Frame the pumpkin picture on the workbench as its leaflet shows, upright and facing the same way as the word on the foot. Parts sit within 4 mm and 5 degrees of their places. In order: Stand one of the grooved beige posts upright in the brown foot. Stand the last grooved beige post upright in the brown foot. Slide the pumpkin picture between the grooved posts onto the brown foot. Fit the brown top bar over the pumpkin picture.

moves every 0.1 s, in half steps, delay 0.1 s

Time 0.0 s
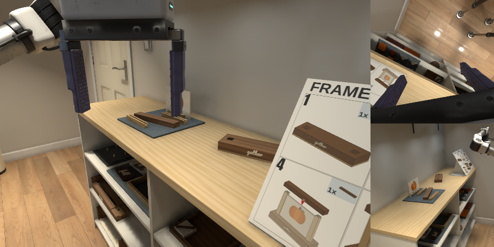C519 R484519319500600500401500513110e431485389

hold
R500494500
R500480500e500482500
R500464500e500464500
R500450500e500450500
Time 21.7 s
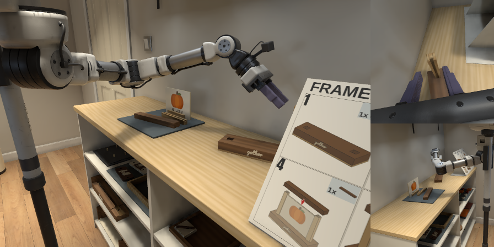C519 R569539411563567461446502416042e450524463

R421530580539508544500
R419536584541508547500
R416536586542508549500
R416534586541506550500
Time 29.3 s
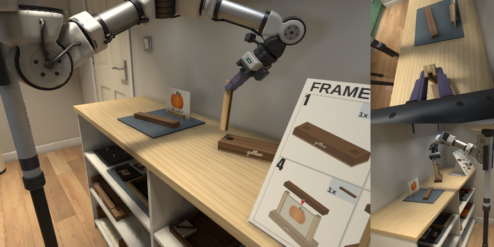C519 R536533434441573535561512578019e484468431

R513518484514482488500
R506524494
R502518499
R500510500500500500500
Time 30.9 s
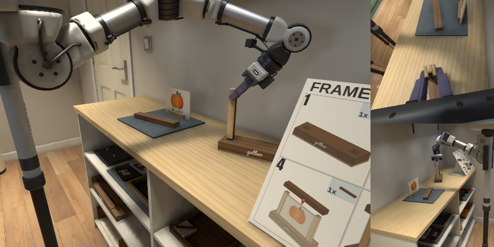C519 R538539428443574535552500585019e487469428

R500512500
R500512500
R500514500
R500512500
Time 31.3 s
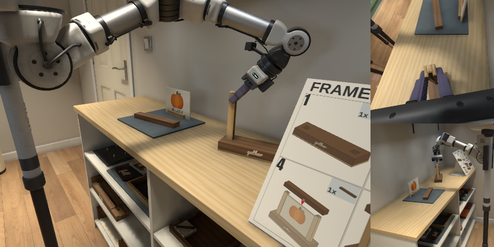C519 R538541428443574535552500585019e487470428

R500512500
R500512500
R500512500
R500512500
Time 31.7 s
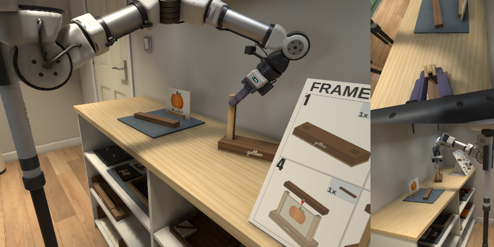C519 R538544428443574535552500585019e488471428

R500512500
R500512500
R500512500
R499512498
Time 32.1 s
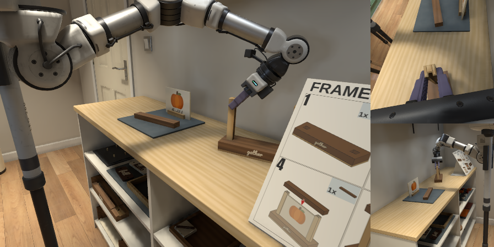C519 R538546428443574535552500585019e488473429

R500518500
R501502502
hold
hold
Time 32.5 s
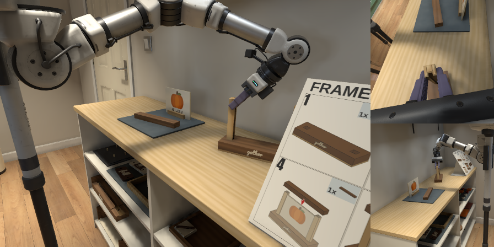C519 R538546428442574535552500585019e489473428

hold
hold
R500502500
R500502500500500500523
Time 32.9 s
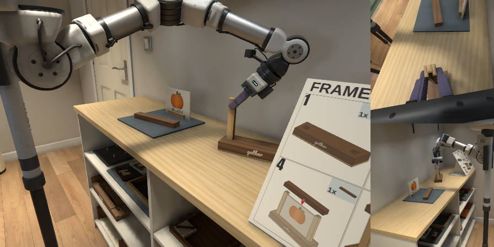C519 R538546428443574535552500585019e488473429

hold
hold
R498500501
hold
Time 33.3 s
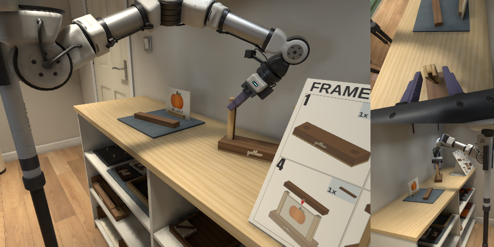C519 R538546428443574535552500585042e488473429

hold
R502498499
R503494498
R507484496
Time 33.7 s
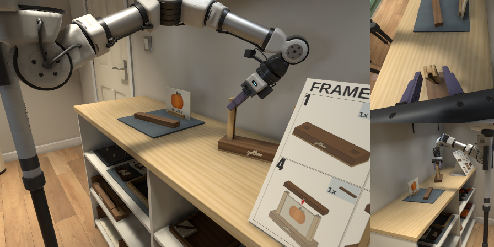C519 R538546428443574535552500585042e488473429

R512470492
R514460493500502500500
R511456502500512500500
R504458517498524501488
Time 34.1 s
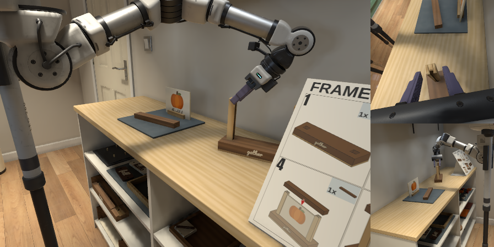C519 R540539427443574536553500585042e489471427

R490468538497538502500
R478480556495550503500
R470488566494560506500e434472552
R468492570494564506500e424490570
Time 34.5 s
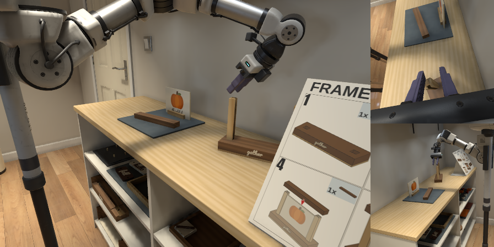C519 R537534435454574549575503566030e483464429

R469494572493564504500e414508584
R469494572493564504500e407520587
R466492568495564503500e399524580
R468492567495564503500e392526573
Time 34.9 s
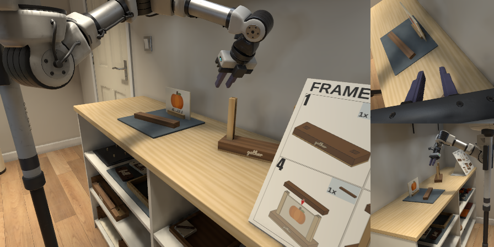C519 R531532449477575561596509526030e466465444

R468492567494564506500e386534567
R468494567494564506500e381544563
R469494564494564506500e377556557
R469494564495564503500e371546541
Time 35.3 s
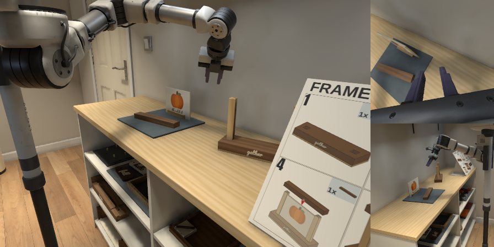C519 R524530463502577563598512482030e443471458

R468494563495564503500e369534523
R466492561495564503500
R469494557494564506500
R469494557494564506500
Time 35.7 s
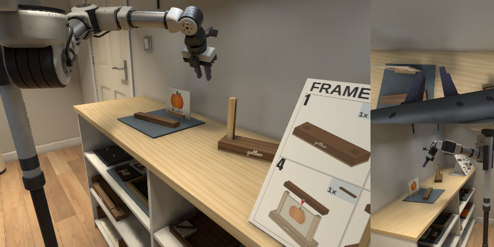C519 R518529475527580554580513441030e417479464

R469494557493566504500
R468494556493566504500
R466492554493566504500e436536490
R468494553496564505500
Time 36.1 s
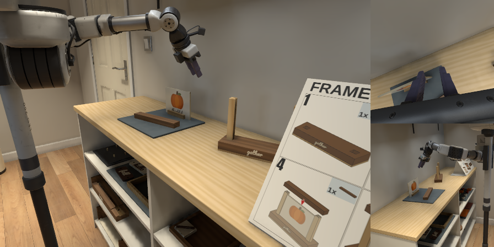C519 R511528487543583534545512412030e397488463

R466492554495564503500
R464494553493566504500
R462492555494566506500
R461492553496566505500
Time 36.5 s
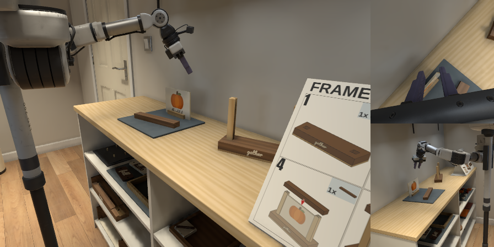C519 R504526498551586509502509400030e391496463

R459490557496566505500
R455492559496564505500
R453492563496564505500
R453494563496564505500
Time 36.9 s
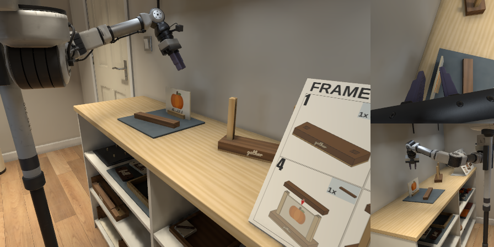C519 R495525509546587484458505409030e398500466

R459500557496558505500
R469508543496548505500
R482518524498532504500
R494524509499518503500
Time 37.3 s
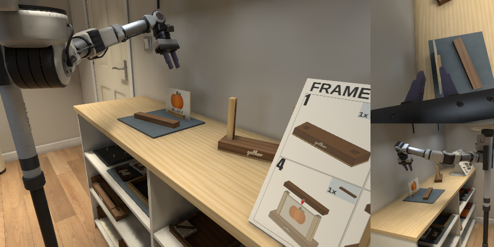C519 R487525519535587465428500431030e415498468

R502524499502508503500
R503516498
R502508499
hold
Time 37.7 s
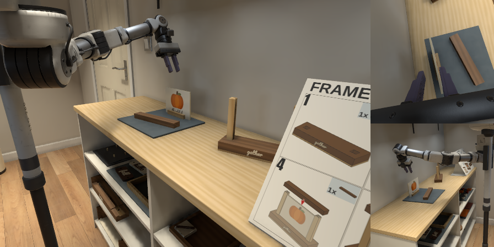C519 R487529519531588463424500435030e418499469

hold
R502500499
R502506496
R503516493
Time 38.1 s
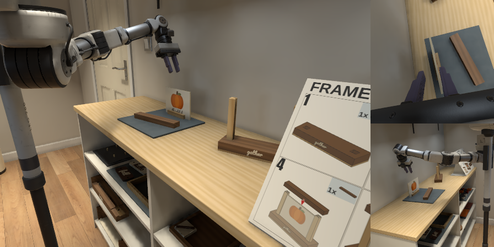C519 R488529519531588463424500435030e418499469

R504532488
R507544481499498498500
R510552479
R510552479
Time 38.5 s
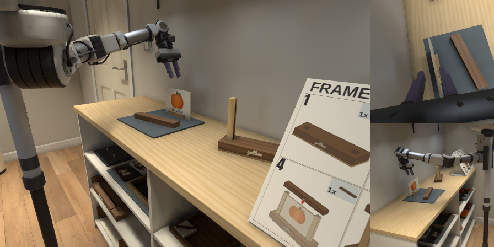C519 R489536516532587464425500434030e415503469

R513552479
R514550481
R515546483
R513540484
